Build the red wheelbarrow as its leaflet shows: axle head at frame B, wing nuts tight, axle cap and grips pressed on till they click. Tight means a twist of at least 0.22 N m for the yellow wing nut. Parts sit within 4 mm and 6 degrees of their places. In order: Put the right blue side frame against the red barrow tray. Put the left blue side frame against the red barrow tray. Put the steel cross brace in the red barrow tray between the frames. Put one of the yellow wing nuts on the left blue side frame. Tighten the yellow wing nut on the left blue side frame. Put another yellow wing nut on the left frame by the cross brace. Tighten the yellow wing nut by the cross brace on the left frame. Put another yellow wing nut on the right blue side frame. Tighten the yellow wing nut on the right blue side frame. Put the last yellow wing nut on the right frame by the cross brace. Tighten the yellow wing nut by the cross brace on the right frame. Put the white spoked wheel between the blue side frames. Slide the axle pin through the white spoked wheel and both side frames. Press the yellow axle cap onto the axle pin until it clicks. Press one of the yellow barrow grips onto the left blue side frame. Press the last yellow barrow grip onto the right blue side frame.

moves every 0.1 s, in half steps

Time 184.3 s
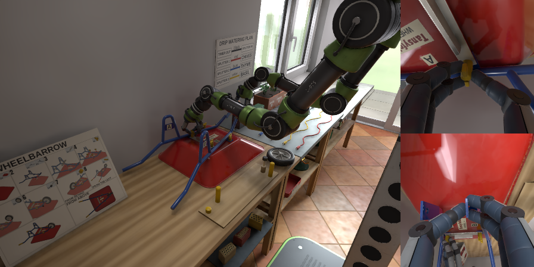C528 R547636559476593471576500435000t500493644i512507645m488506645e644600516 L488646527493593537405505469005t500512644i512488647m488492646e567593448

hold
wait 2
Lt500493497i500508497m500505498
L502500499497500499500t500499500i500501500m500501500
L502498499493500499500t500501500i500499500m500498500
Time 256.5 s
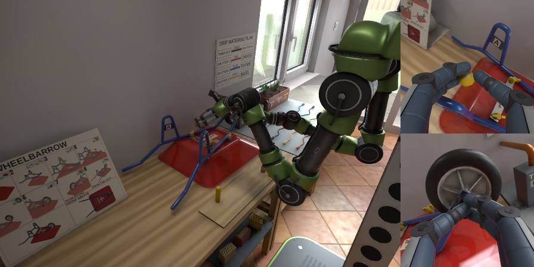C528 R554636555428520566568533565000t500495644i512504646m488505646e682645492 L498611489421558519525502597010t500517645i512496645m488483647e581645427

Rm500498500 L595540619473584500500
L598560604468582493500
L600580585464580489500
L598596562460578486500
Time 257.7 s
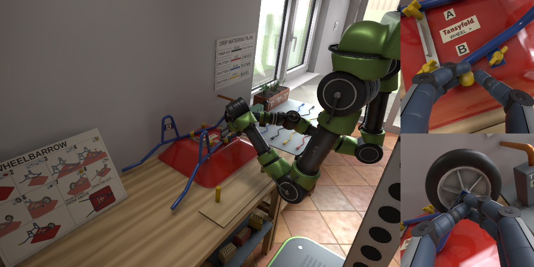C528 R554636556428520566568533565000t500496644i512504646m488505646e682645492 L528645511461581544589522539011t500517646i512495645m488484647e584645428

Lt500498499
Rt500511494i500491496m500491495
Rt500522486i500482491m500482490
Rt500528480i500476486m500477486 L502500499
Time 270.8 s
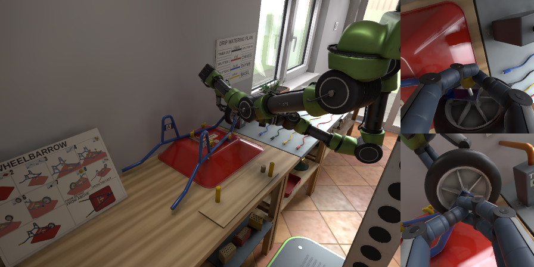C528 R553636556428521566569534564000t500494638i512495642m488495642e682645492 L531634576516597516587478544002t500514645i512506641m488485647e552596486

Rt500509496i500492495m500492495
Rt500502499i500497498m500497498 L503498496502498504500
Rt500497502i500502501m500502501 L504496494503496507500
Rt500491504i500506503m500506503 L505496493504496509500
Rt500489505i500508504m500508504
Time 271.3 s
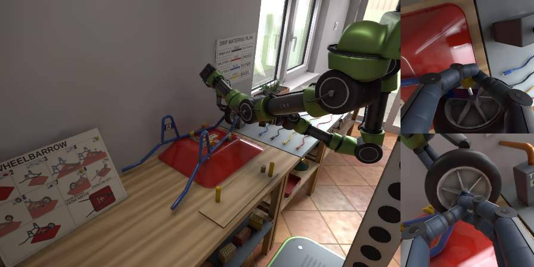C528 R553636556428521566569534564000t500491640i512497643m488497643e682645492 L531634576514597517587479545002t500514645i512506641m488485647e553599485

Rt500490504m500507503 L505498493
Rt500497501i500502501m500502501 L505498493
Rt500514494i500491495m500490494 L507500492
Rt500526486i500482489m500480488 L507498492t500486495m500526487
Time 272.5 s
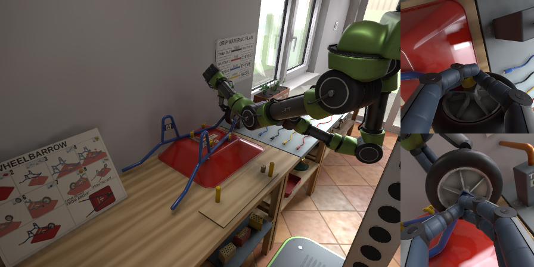C528 R553635555428520566569534564000t500485643i512497643m488501645e682645492 L534634573512598518587481545002t500515645i512507641m488486646e555603483

Rt500505498i500500499m500496498
Rt500520490i500490494m500485491
Rt500528484i500483489m500478486
Rt500520488i500485491m500484490
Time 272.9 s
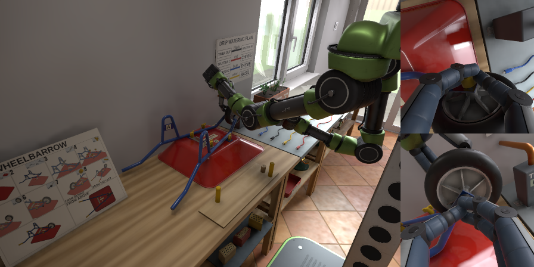C528 R553636556428521566569534564000t500492639i512496642m488496642e682645492 L534634573512598518587481545002t500515645i512507641m488486646e555603483

Rt500511495i500491495m500491495
Rt500503499i500496498m500496498
Rt500497502i500501501m500501501
Rt500492504i500506503m500505503
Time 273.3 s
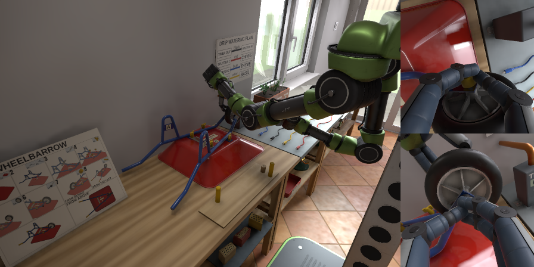C528 R553636556428521566569534564000t500492639i512496642m488496643e682645492 L534634573512598518587481545002t500515645i512507641m488486646e555603483

Rt500489504i500508504m500508504 Lt500479490i500505496m500528485
R502502499 Lt500477489i500507495m500529484
R501506502t500495502i500505502m500503501
R500508504t500511496i500493497m500492496 L503498496t500477489i500507496m500530484
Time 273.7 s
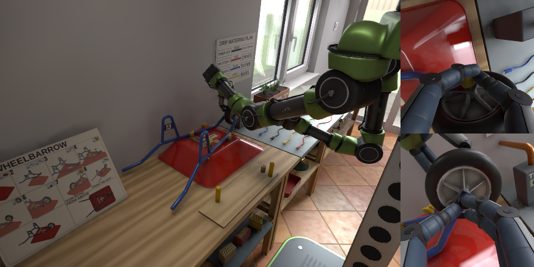C528 R553636556428520566569534564003t500482643i512501645m488503646e682645492 L534634573512598518587481545001t500515645i512508640m488485646e555603483

Rt500523490i500485492m500483490 L505498496
R495504504t500524488i500483491m500481489 L505498493
R495500503t500516491i500487492m500487492 L507498492
R493500503t500508496i500493496m500492496 L509498491
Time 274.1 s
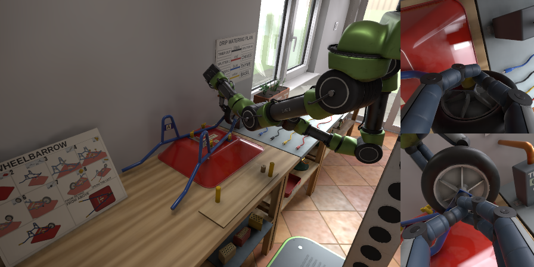C528 R553637556428520566569534564000t500492639i512495642m488496642e682645492 L534634573512598518587481545001t500514645i512508640m488485646e556604483

R492500506t500502499i500498499m500498498 L509498491
R492500506t500496502i500503502m500502501 L507498492
R490500507t500490504i500508505m500507503 L509498491
R490500507t500497502i500504503m500501501 L509498491499500498500
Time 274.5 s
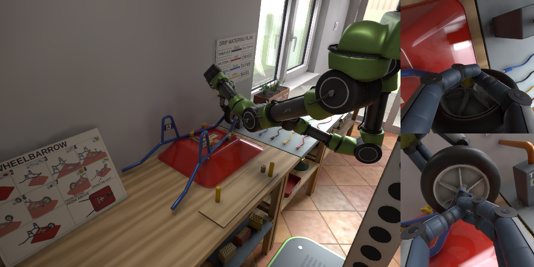C528 R553637557428520566569534564000t500490640i512496641m488498644e681645492 L535634572512598519587481545000t500514645i512508640m488485646e556605482

R488500508t500508497i500496499m500492496
R489500510t500517491i500489494m500483490 L509500491m500531483
R489500510 L508500489
Rt500515493m500487492
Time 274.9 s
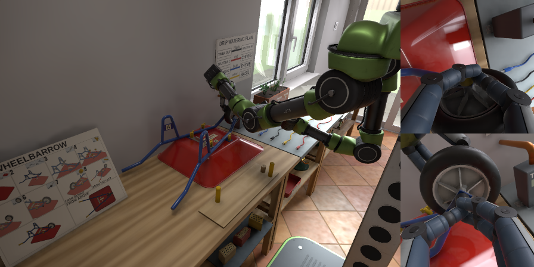C528 R552637557428520566569534564000t500493639i512494639m488496642e681646493 L535634572512597519587481545000t500513645i512509640m488484647e556606482

Lt500480490m500533482
Ri500490497 L509500491
Lt500475485m500527488
Ri500490496
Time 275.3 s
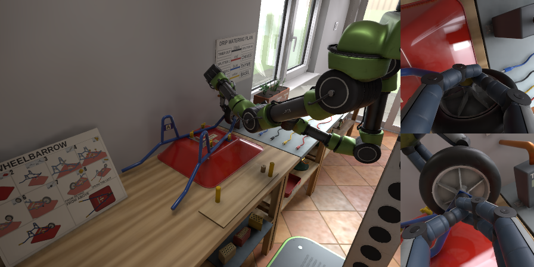C528 R552637557428520566568534564000t500493639i512494640m488496642e681646493 L535633572512597519587481545000t500512644i512509639m488483647e556606482

hold
Lt500478488m500531486
R494498505 L505500491
R496498502 L504500494
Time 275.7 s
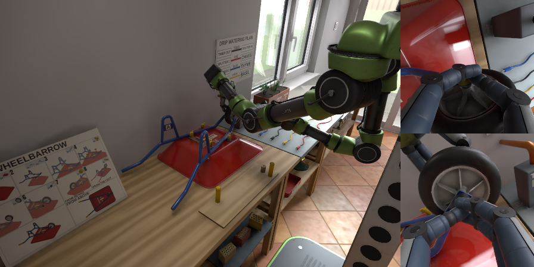C528 R552637557428520566568534565000t500493639i512493640m488496642e681646493 L535633572512597519587481545000t500510643i512509639m488481648e556606482

R500498500499500498500 L502500495
R503498496 L499500498
R505498496 L497500499t500480489m500532485
R506500495i500490495 L495500503
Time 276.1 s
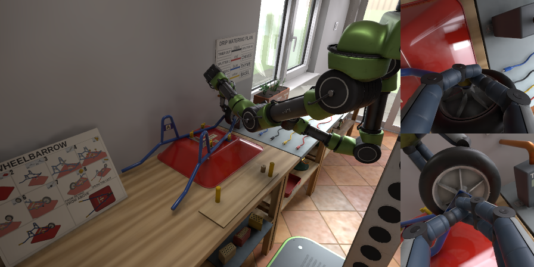C528 R553637557428521566569534564000t500493639i512494641m488496642e681646493 L535634572512598518587480545000t500510643i512509639m488481648e556605482

R506500495t500514493m500487492 L493500503
hold
hold
Rt500514493
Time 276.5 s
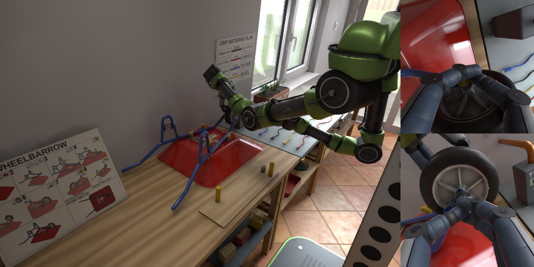C528 R553637557428521566569534564000t500493639i512494642m488496643e682645492 L535634573513598518587480545000t500510643i512509639m488481648e556604483

hold
L501498497500500500500
Rm500488492
Rt500513492i500490493
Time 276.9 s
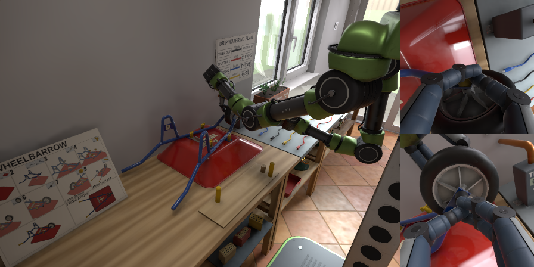C528 R553637557428521566569534564000t500494640i512495642m488496643e682645492 L535634573513598518587480545000t500510643i512509639m488481648e556604483

hold
Rt500512493i500490494m500489493
Rt500507495i500494496m500492495
Rt500501499i500499500m500497498 Lt500480490m500533484
Rt500496502i500504502m500502501
Rt500490504i500508504m500506503
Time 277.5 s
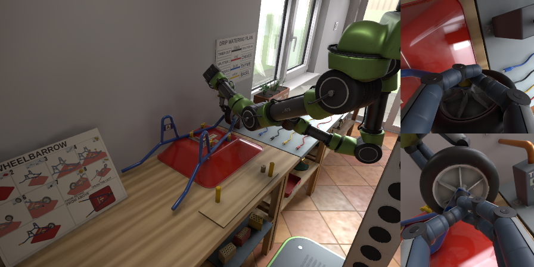C528 R553637557428521566569534564000t500491640i512496642m488497643e682645492 L535634573513598518587480545000t500510643i512509639m488482648e556604483

Rt500489504i500509504m500507503
hold
Rt500503498i500498499m500497498
Rt500517492i500487493m500487493
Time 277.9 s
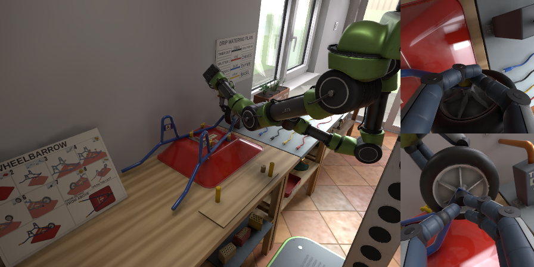C528 R553637557428521566569534564003t500482643i512503646m488503646e682645492 L535634573513598518587480545000t500510643i512509639m488482648e556604483

Rt500525487i500481489m500481489
Rt500519490
Rt500511495i500491495m500491495
Rt500504499i500496498m500496498
Rt500498502i500501501m500501501
Rt500492504i500505503m500505503
